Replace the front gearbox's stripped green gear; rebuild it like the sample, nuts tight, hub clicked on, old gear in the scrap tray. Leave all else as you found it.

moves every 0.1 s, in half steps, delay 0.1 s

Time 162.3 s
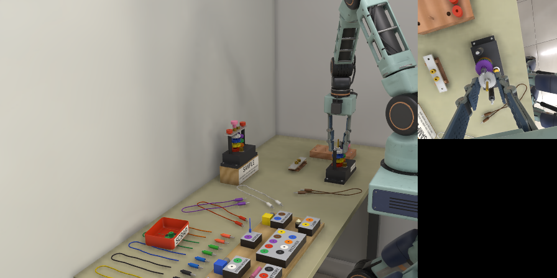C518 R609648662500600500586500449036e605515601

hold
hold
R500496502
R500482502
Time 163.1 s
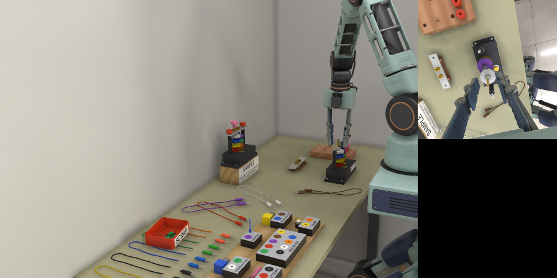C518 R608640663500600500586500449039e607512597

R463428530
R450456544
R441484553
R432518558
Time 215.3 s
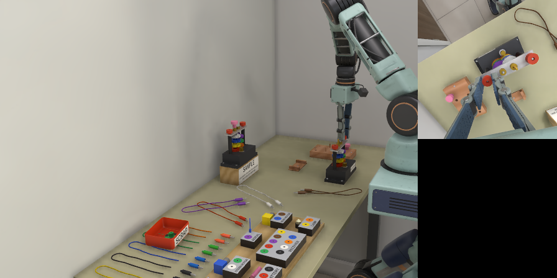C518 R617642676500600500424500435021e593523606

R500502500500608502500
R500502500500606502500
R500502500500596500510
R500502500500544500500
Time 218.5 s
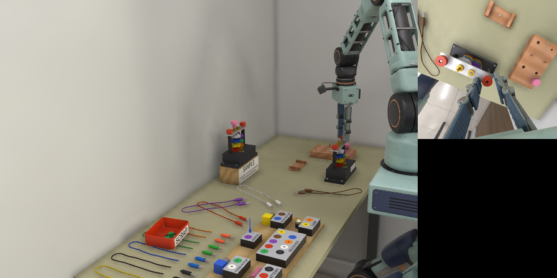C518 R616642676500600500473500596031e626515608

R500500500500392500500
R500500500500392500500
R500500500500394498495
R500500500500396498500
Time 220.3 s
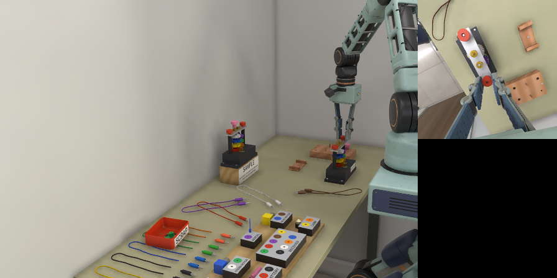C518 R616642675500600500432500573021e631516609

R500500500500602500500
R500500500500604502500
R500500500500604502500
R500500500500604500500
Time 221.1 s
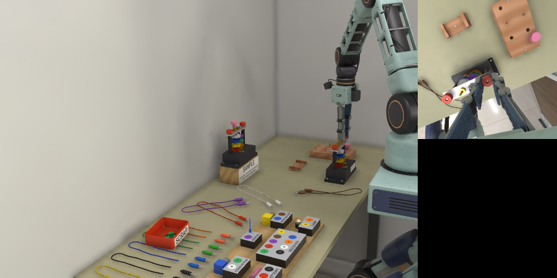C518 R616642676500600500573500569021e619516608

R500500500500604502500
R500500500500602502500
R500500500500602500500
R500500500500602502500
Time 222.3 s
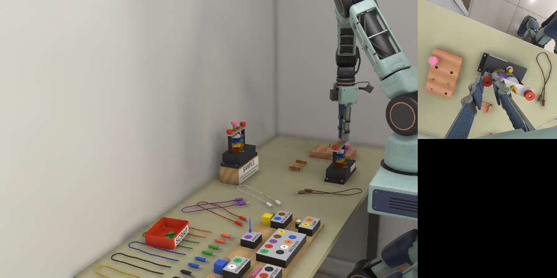C518 R617642676500600500498500400021e600520606

R498500500500600502500
R498500500500602500500
R498500500500602500500
R498500500500604500500
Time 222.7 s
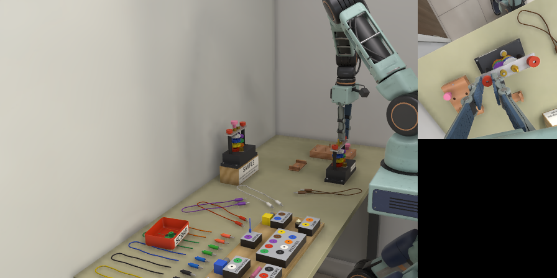C518 R617642676500600500428500430021e592523606

R500500500500602500500
R500500500500602502500
R500500500500592502510
R500500500500542500500
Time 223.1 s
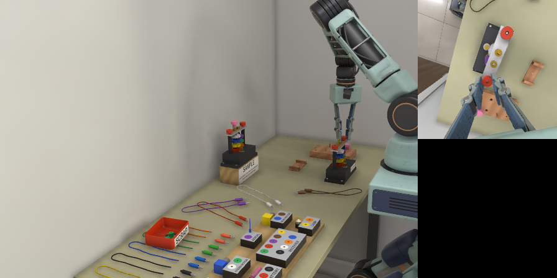C518 R617642676500600500400500502021e584528606

R500500500500482500500
R500500500500434500500
R502500500500406500500
R500500500500396500500
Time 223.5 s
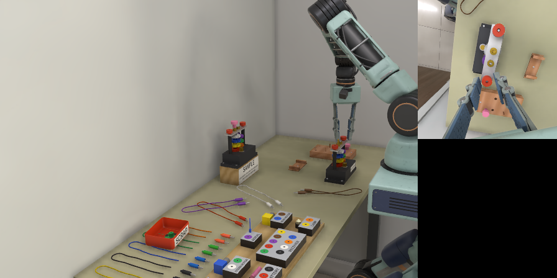C518 R617642676500600500400500498031e585528606

R500500500500392500500
R500500500500392500500
R500500500500392498500
R500498500500392498500
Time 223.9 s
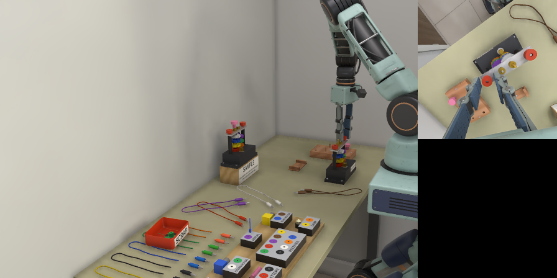C518 R617642676500600500432500427031e593523606

R500498500500394500500
R502500500500394500500
R500500500500392500500
R500500500500394500500
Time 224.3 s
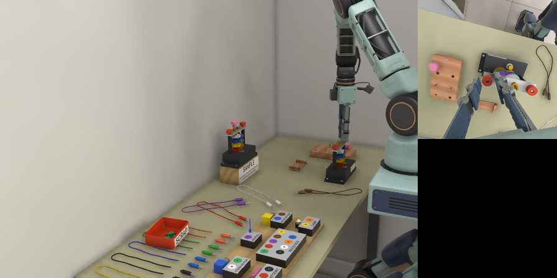C518 R617642676500600500507500400031e601520606

R500500500500392500500
R500500500500394500500
R500500500500394500500
R500500500500394500500
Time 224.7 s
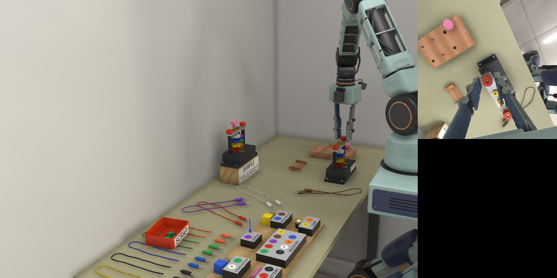C518 R617642676500600500577500436031e608517607

R500500500500394500500
R500500500500394500500
R500500500500394498500
R500500500500392498500
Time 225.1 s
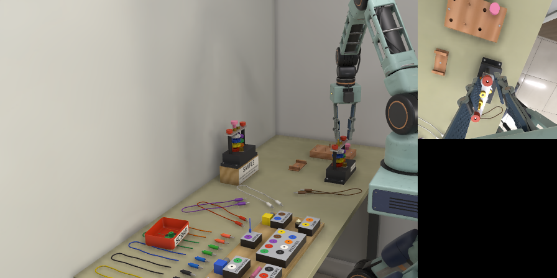C518 R616642676500600500599500511031e615516607

R500500500500394500500
R502500500500392500500
R500500500500396500500
R498500498500394500500
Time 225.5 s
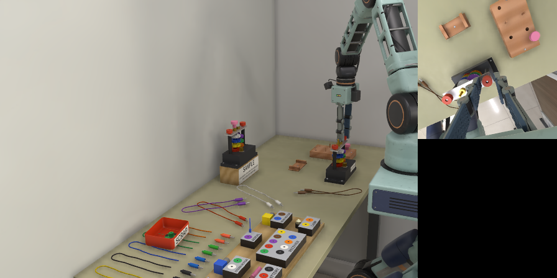C518 R617642676500600500559500581031e621516608

R500500500500392500500
R500500500500394498500
R500500500500392498500
R500500498500394500500
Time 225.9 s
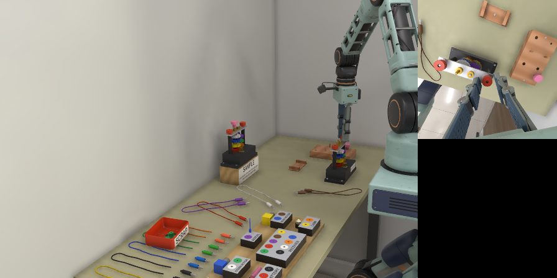C518 R616642676500600500483500599031e627516608

R500500500500394500500
R500500500500392500500
R500500500500394500495
R502502500500394498500
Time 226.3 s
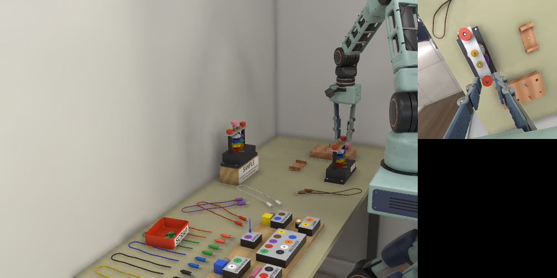C518 R616642675500600500416500555031e633516609

R500502500500402498500
R500500500500438500500
R500500500500480500500
hold
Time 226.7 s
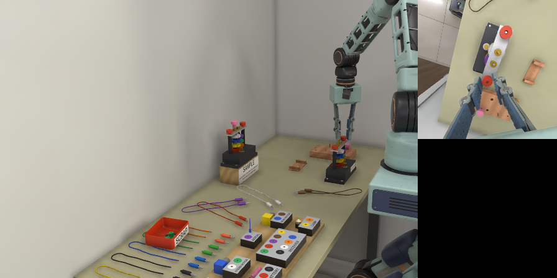C518 R616642676500600500400500491026e638517610

hold
R500500500500544502487
R500500500500588502500
R500498500500604500500
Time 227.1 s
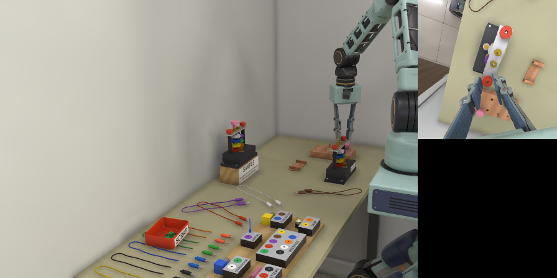C518 R616642675500600500400500502024e637517610

R500498500500602500500
R500498500500604500500
R500498500500606500500
R500498500500604500490
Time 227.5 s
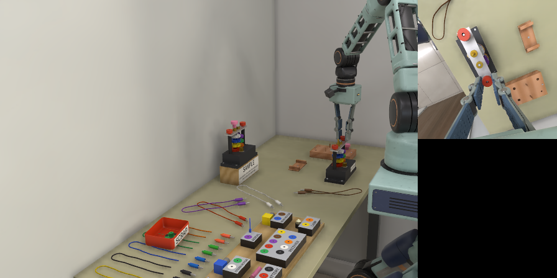C518 R616642675500600500431500572020e631516609

R500498500500604500500
R500498500500604500500
R500498500500602502500
R500498500500602502500
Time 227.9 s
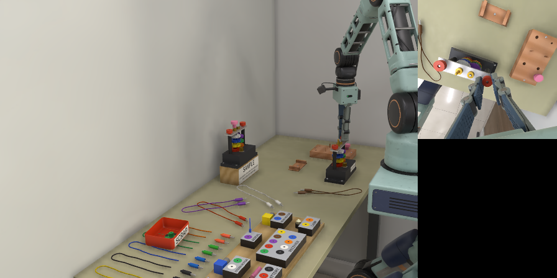C518 R616642676500600500503500600020e625516608

R500498500500602500500
R500498500500602500500
R500498500500604500500
R500498500500602500500
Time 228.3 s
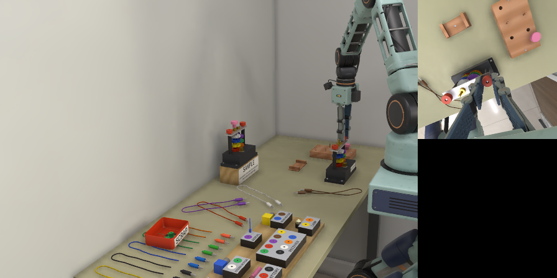C518 R616642676500600500573500568020e619516608

R500498500500602502500
R500498500500602502500
R500498500500604502500
R500498500500604502500
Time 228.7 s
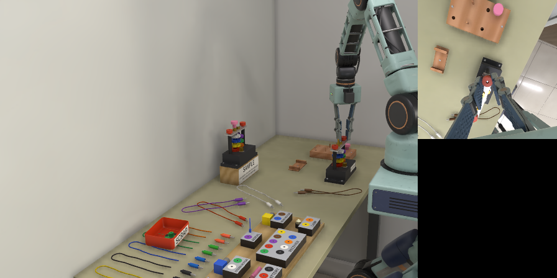C518 R617642676500600500600500498020e613516607

R500498500500602502500
R500498500500602502500
R498498500500604502500
R498498500500602500500
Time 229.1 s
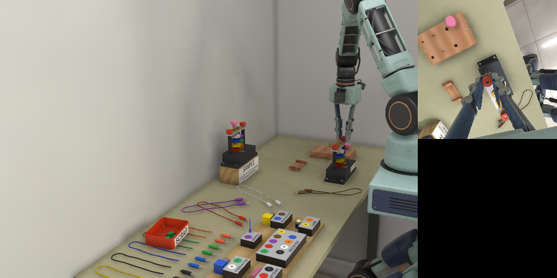C518 R617642676500600499569499427020e607518607

R498498500500602500500
R498498500500602500500
R498498500500604500500
R498498500500604500500
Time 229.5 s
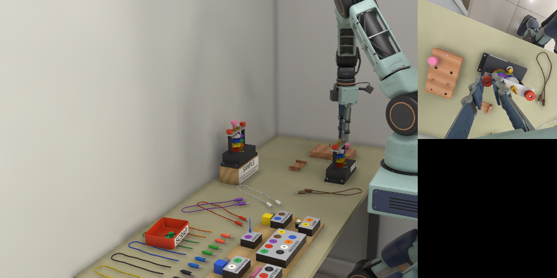C518 R617642676500600500498500400020e600520607

R498498500500604500500
R498498500500606500500
R498498500500604500500
R498498500500604500500
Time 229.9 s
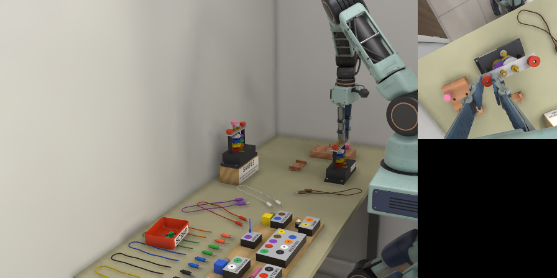C518 R617642676500600500427500431020e592524606

R498498500500600502500
R500498500500604502500
R500498500500592502510
R500498500500542500500
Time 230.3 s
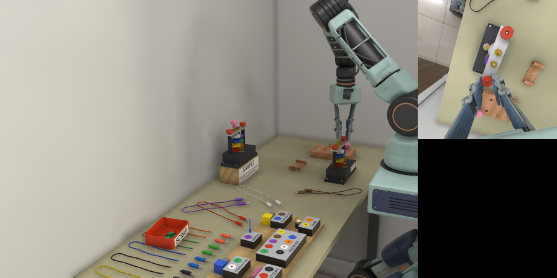C518 R617642676500600500400500502020e584529606

R500500498500482500500
R500502498500434500500
R502500500500404500500
R500500500500394500500
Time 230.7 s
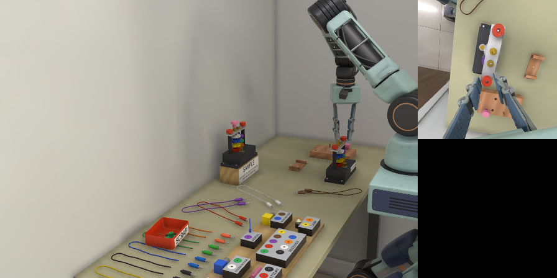C518 R617642676500600500400500498030e585528606

R500500500500392500500
R500500500500390498500
R502500500500392498500
R500500500500394500500
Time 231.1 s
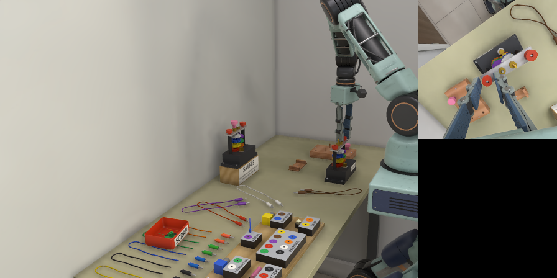C518 R617642676500600500433500426030e593523606

R500498500500392500500
R500500500500390500500
R500500500500394500500
R500500500500392500500
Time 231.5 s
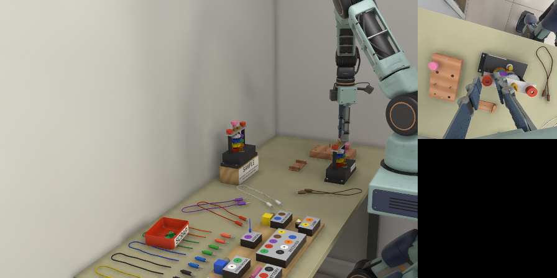C518 R617642676500600500508500400030e601520607

R500498500500394500500
R500500500500392500500
R500500500500392500500
R500500500500394500500
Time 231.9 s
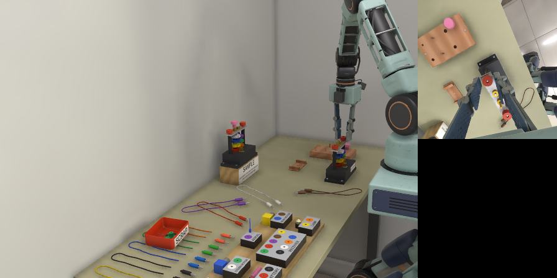C518 R617642676500600500579500439030e608517607

R500500500500390500500
R500500500500392500500
R500500500500394500500
R500500500500392500500
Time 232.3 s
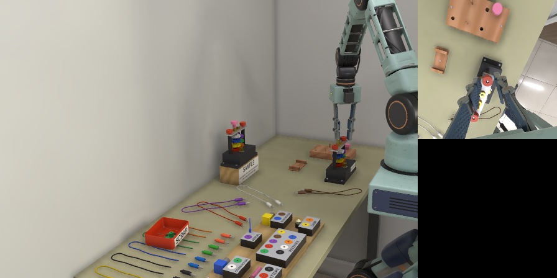C518 R616642676500600500599500516030e615516607

R500500500500392500500
R500500500500392500500
R500500500500392498500
R500500500500392498500
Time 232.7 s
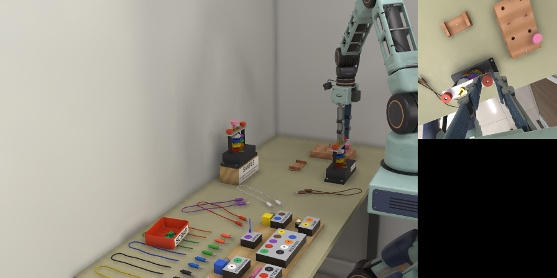C518 R616642676500600500555500583030e621516608

R500500500500394500500
R502500500500390500500
R502500500500390500495
R500500498500392500500
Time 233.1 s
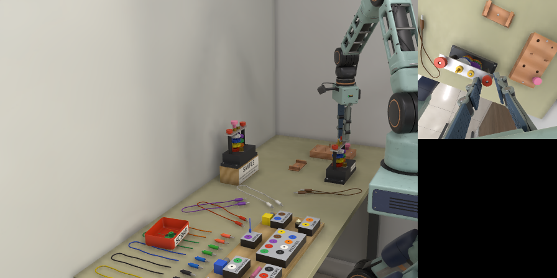C518 R616642676500600500477500597030e627516609

R500500500500400500500
R500500500500436500500
hold
hold
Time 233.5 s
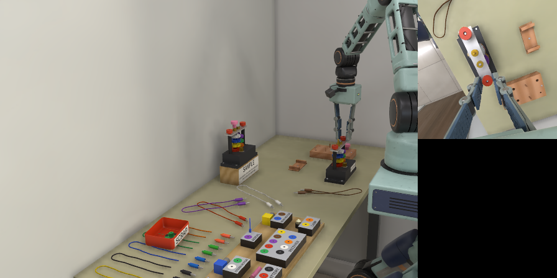C518 R616642676500600500420500561025e632516609

hold
hold
hold
R500500500500544500487
R500500500500588500500
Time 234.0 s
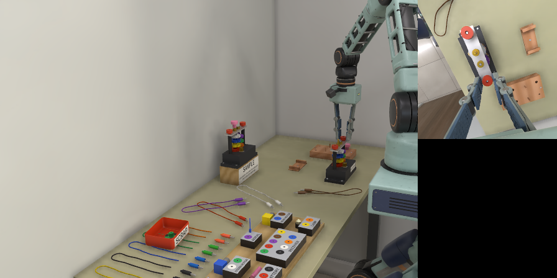C518 R617642676500600500423500563025e632516609

R498500500500602500500
R500500500500602500500
R498500500500604500500
R498500500500604500500
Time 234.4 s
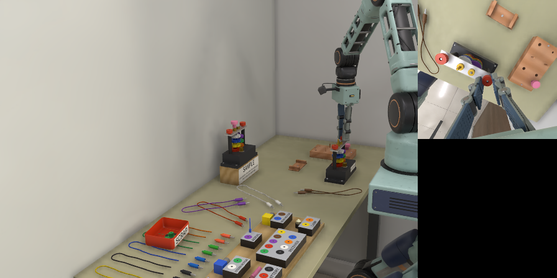C518 R617642676500600500490500599021e627516609

R498500500500602502500
R500500500500604502500
R500500500500604500500
R498500500500604500500
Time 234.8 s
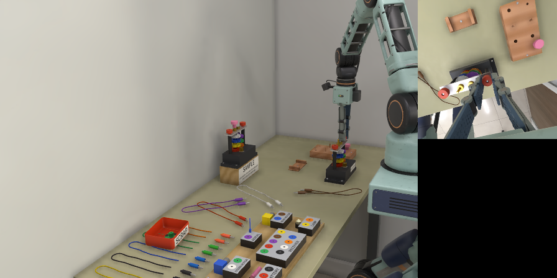C518 R617642675500600500563500578020e621516608

R498500500500604500500
R500500500500604502500
R500500500500606502500
R500500502500604502500
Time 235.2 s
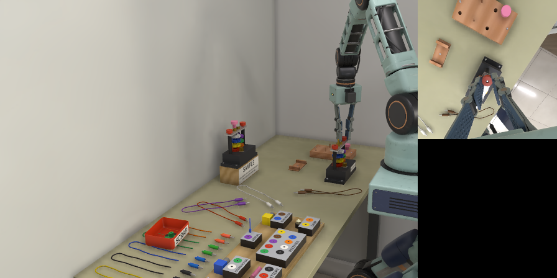C518 R617642675500600500600500510020e615516607

R500500502500604502500
R500500500500606500500
R500500500500604500500
R500500500500606500500
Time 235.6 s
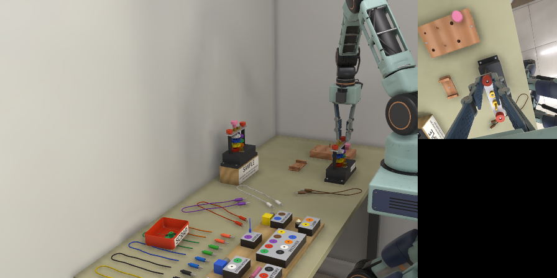C518 R617642676500600500577500436020e608518607

R500500500500606500500
R500500500500602500500
R500500500500604500500
R500500500500606500500
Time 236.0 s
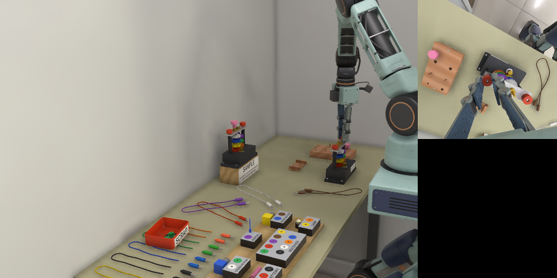C518 R617642676500600499510499400020e602520607

R500500500500606500500
R500500500500482500500
hold
hold
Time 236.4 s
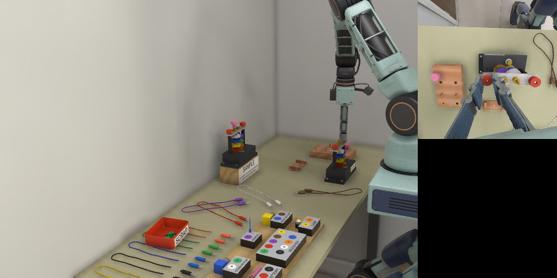C518 R616642676500600500485500401021e598521607

hold
hold
R500500500500498500510
R500498500
R500484500
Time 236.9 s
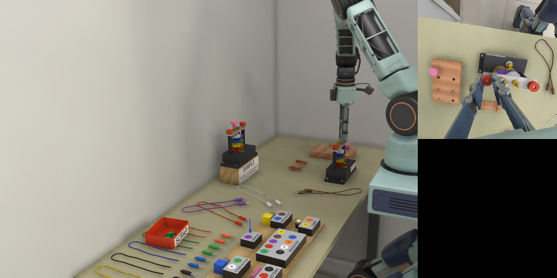C518 R617642676500600500487500401021e599521607

R502470502500496498509
R506466513500488498500
R511470530500476500500
R523484559500458500500
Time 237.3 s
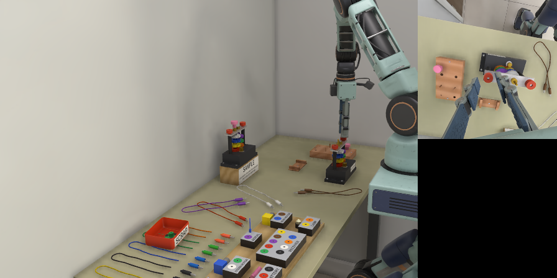C518 R617637677501600500491500400037e600519605

R531498582500442500500
R534516591500432500500
R534526591500426500500
R534540587500426500500
